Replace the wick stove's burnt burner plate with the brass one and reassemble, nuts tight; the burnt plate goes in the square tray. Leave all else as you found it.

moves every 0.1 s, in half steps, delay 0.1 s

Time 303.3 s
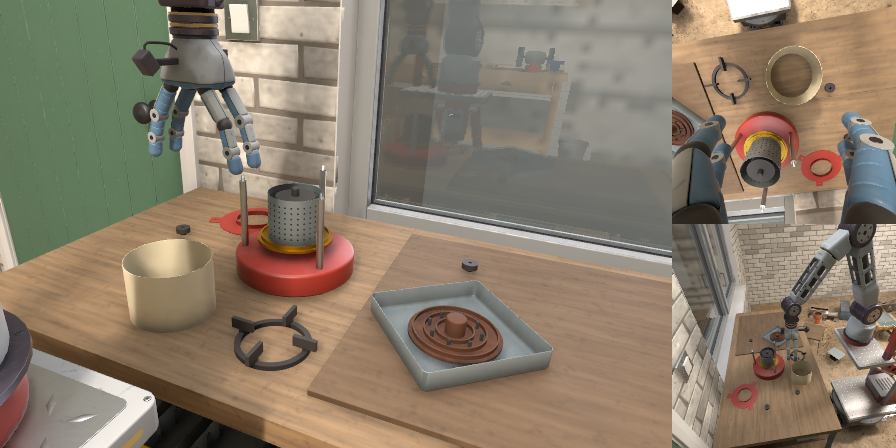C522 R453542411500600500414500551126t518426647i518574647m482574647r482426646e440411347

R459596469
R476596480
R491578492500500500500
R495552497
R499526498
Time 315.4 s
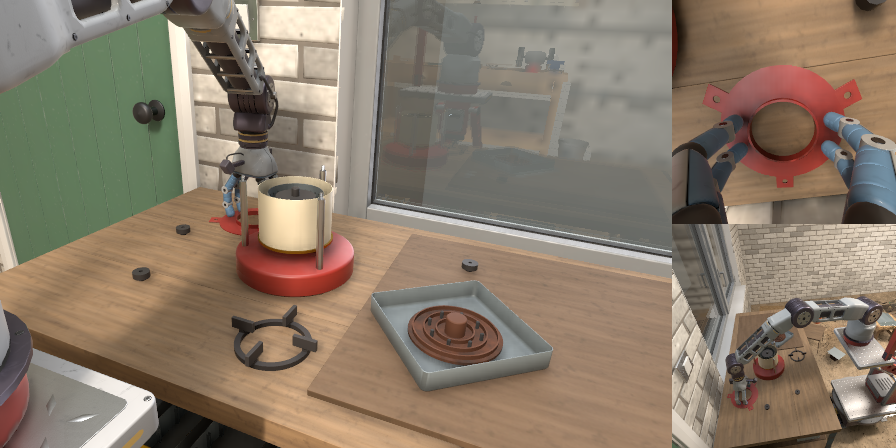C522 R461595489500600500414500551090t518447647i518552647m482553647r482447647e448485408

Rt500505500i500499500m500499500r500502500
Rt500508500i500495500m500496500r500505500
hold
Rt500503500i500495500m500496500r500505500
Ri500495500m500495500r500505500
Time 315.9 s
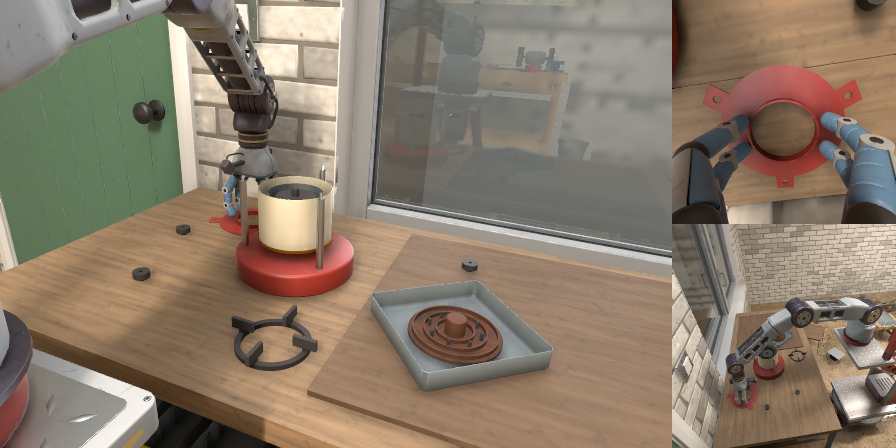C522 R461595489500600500414500551079t518454647i518549647m482550647r482451646e448485408

Ri500495500r500505500
Rt500501500i500495500m500495500r500505500
Rt500502500i500495500m500495500r500501500
Rt500503500i500500499m500495500
Rt500504500i500501500m500500499
Rt500504500i500492500m500493500r500509500
Rt500505500i500490500m500491500r500511500
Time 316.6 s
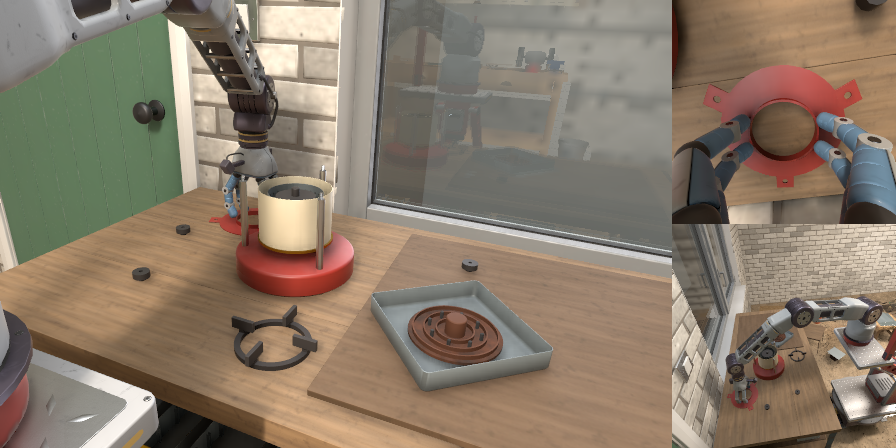C522 R461595489500600500414500551074t518455647i518545646m482544646r482455646e448484408

Rt500506499i500489499m500489499r500511499
Rm500491499
Rt500507499i500490499m500491499r500510499
Rt500507500i500490499m500491499r500511499
Rt500506500i500488499m500489499r500512499
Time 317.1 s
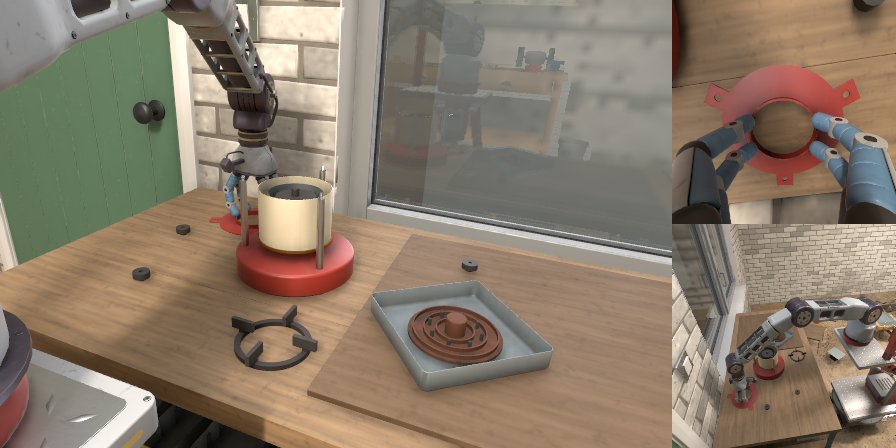C522 R461594489500600501414500551061t518461646i518539646m482538646r482460646e448484408

R500504497t500506500i500487499m500488499r500514499
R500492497t500507499i500485498m500486498r500515498
R500476497t500508499i500484498m500485498r500517498
R500460500t500509499i500483497m500484497r500519497
R501456502t500510499i500482497m500482497r500520497
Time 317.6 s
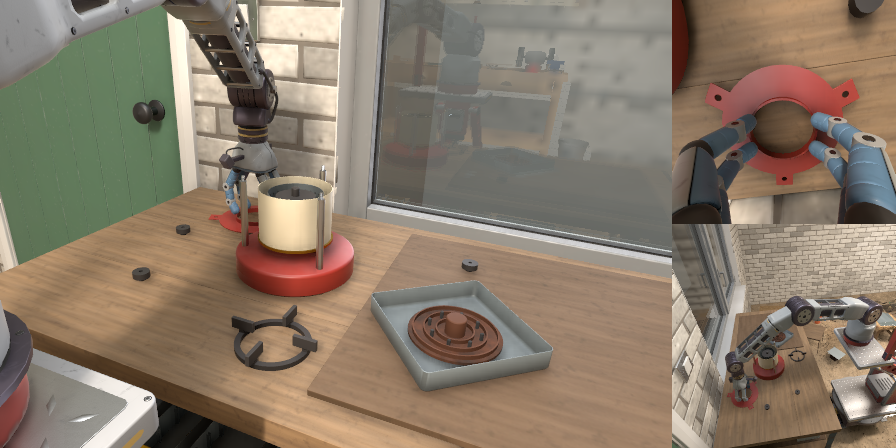C522 R461591489500600500414500551060t519462646i518538647m482538646r482460647e448482407

R501470502t500511498i500480496m500481496r500522496
Rt500512498i500479496m500480496r500523496
Rt500513497i500478495m500479495r500524495
hold
R500496500t500512498m500479496
R500480497r500523496
R502458496
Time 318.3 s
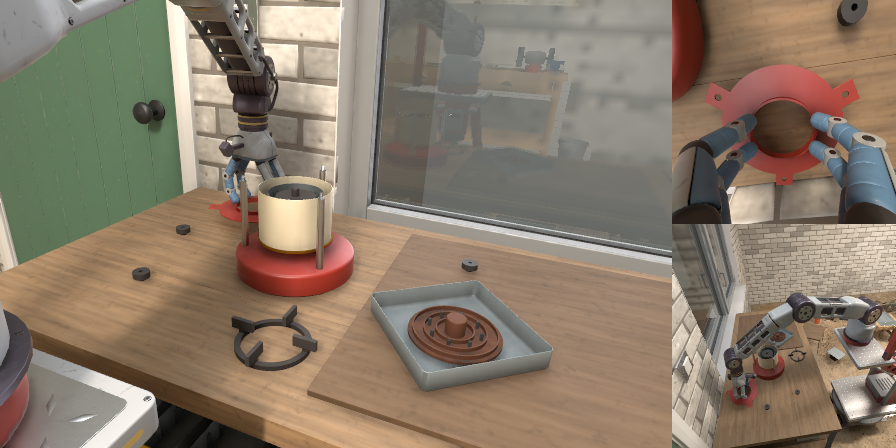C522 R461586489500600500414500551060t519462646i518538647m482537646r482460647e448478406

R502426493i500479496m500480496
R504402492
R505382491
R507380487497500500500
R513382474
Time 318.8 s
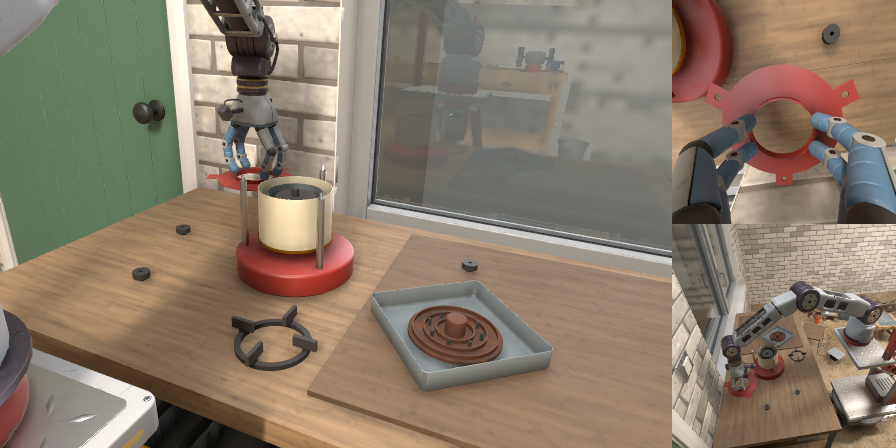C522 R462566487500600501414500551060t519462646i518538647m482537647r482460647e447465401

R520392458
R531416431
R542446409
R551474394
R554490389
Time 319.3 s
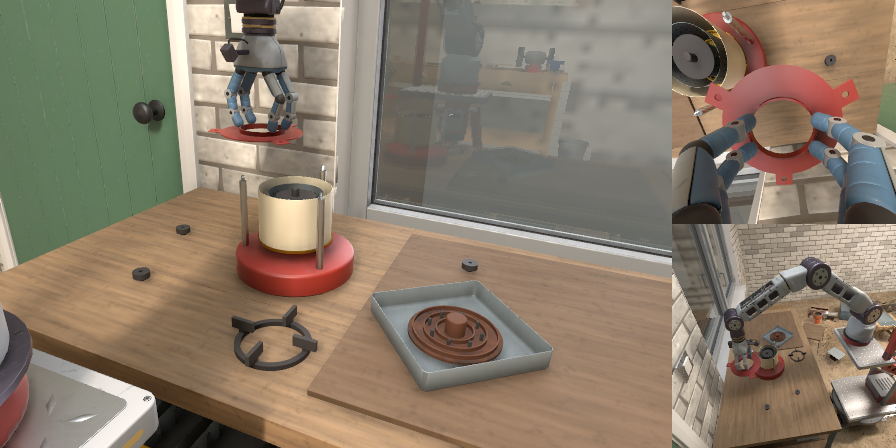C522 R469541473500600500414500551060t519462646i518538647m482537647r482460647e450443387

R553498387
R553500390
R547506403
R540514419
R524524450499498498500
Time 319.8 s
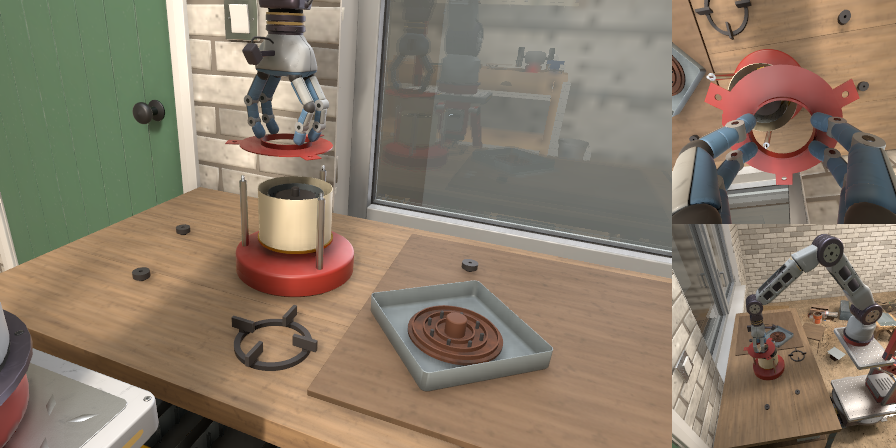C522 R483541444500600500414500551060t519462646i518538647m482537647r482460647e455427369

R511530476
R502522493
R502508499
hold
hold
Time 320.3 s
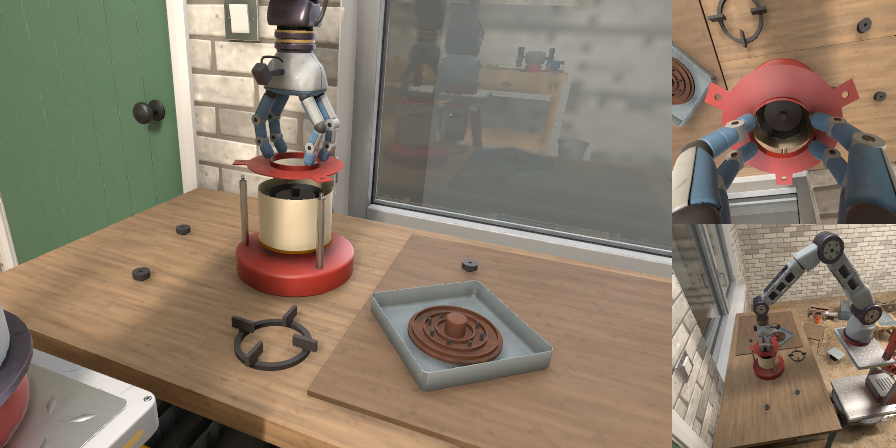C522 R486546437500600500413500550060t519462646i518538647m482537647r482460647e457426367

hold
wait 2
R500516500
R500534500
R500538500
R499528498
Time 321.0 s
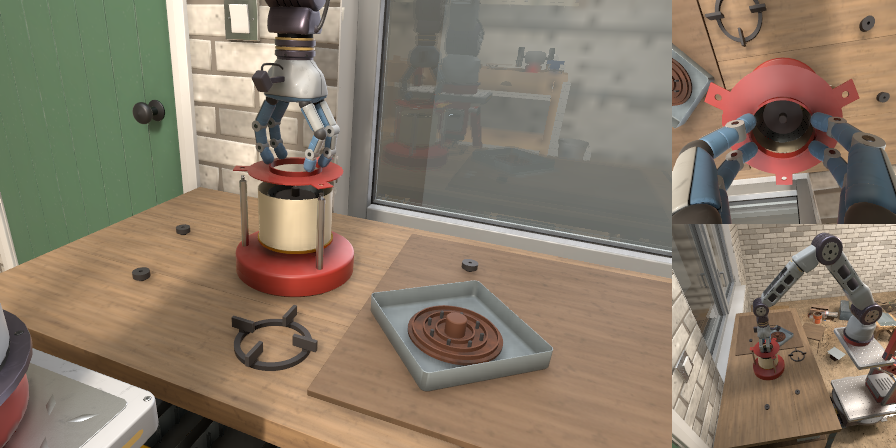C522 R486550437500600500413501550060t519462646i518538647m482537647r482460647e458427369

R500516500
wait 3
R500502500t499510499i500482497m500483497r500520497
Rt499502500i500493499m500494499r500509499
Rt499493500i500506500m500506500r500497500
Rt499490500i500510500m500511500r500492500
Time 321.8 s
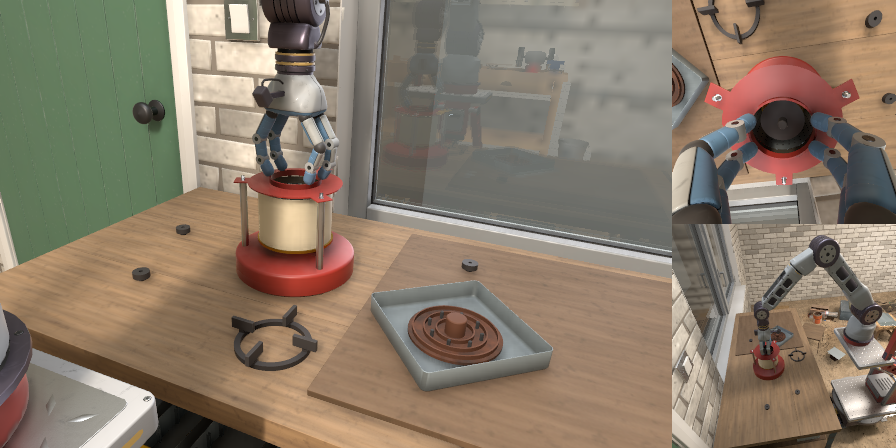C522 R486554437500600500413500550060t519462646i518538647m482537647r482460647e458429371

Rt500489500i500512500m500513500r500491500
Rm500509500r500491500
Rt500498500i500503500m500503500r500497500
hold
Rt500501500m500499500r500501500
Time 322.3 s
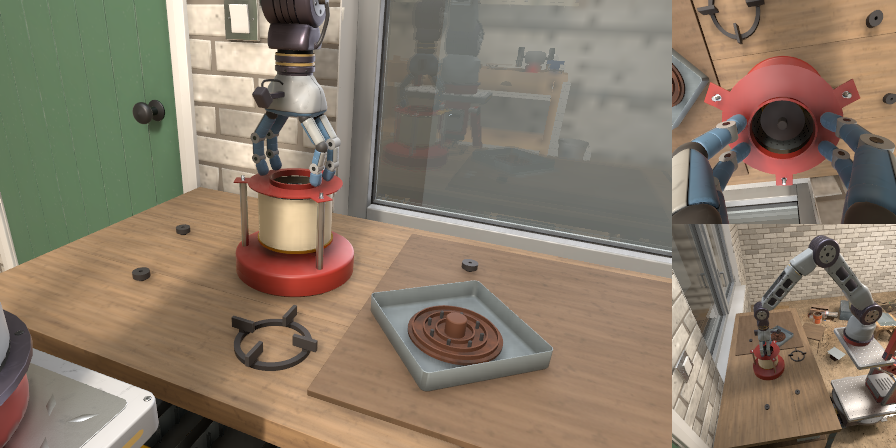C522 R486554437500600500413501550081t518452646i518549647m482548647r482451647e458429371

hold
Rr500501500
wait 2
R498482501
R493464503501498502500t500501500i500498500m500498500r500501500
R474456516501492502500t500505500i500495500m500495500r500505500
R451462532500484500500t500508500i500492500m500492500r500508500
R425478548500474500500t500510500i500489500m500489500r500511500
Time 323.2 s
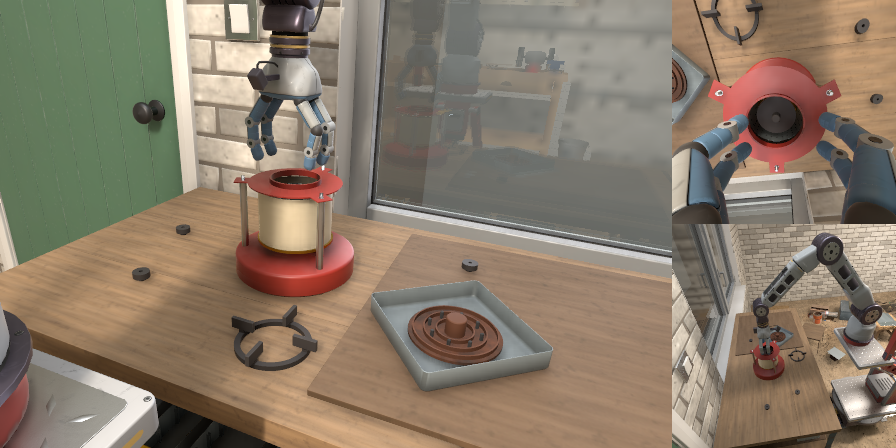C522 R482547439500600500411500546075t518454646i518546647m482546647r482453647e456427369

R407492557500468500500t500510500i500488500m500488500r500512500
R400504563500466500500t500510500i500488500m500488500r500512500
R398508565500466500500t500511500i500489500m500489500r500512500
R402524564500466500500t500503500i500496499m500496499r500504499
R407542557500468500500t500507499i500490498m500490498r500510498
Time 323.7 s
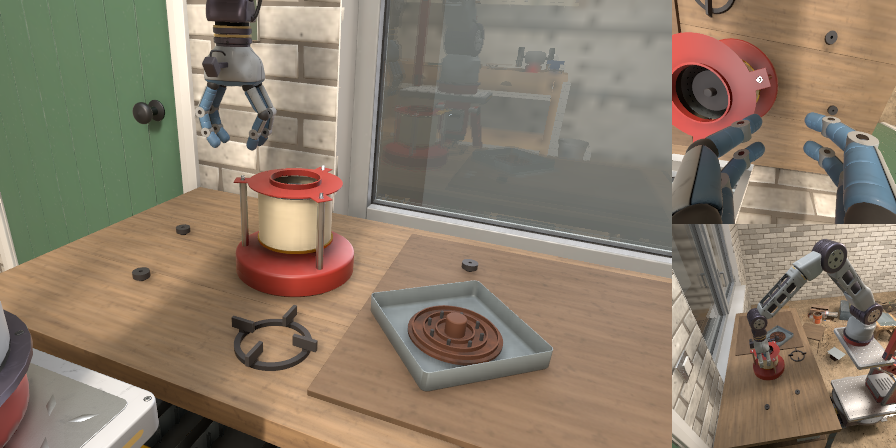C522 R457546455501600500402501519044t518470646i518530647m482530647r482470647e445430376

R418564551501470502500t500501500i500498500m500498500r500502500
R427580546501474502500i500498500m500498500r500502500
R434590543501478502500t500505499i500494499m500494499r500506499
R439594539501480502500t500501501i500501501m500501501r500499501
R444590535500480500500m500502501
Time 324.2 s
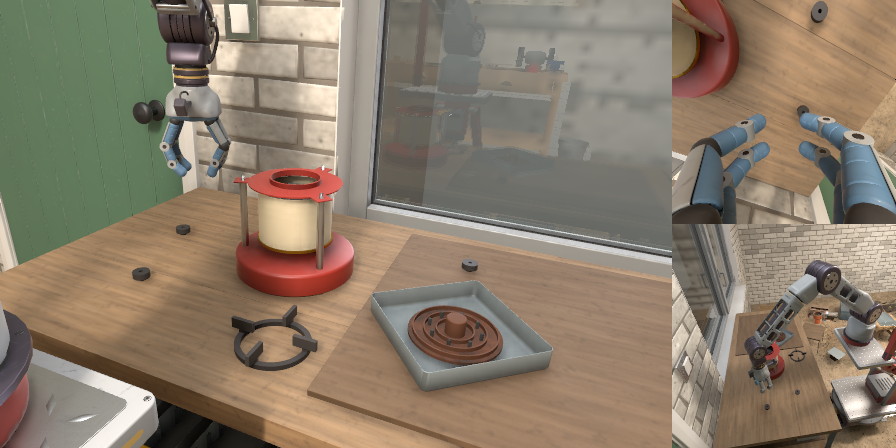C522 R437566468500600500400500494033t518475646i518524646m482523645r482476646e435445390

R451580532500482500500t500498501i500504501r500496501
R462558523501488502500
R476540515503492500500
R488520507
hold
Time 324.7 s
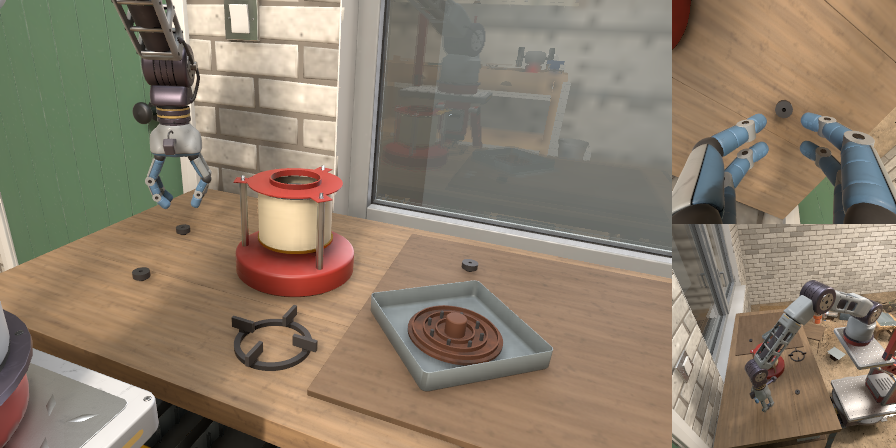C522 R427582474500600500402500481037t518473647i518527647m482527647r482473647e429460400

hold
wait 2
R500512500
R501526502
R501544502
R500550500
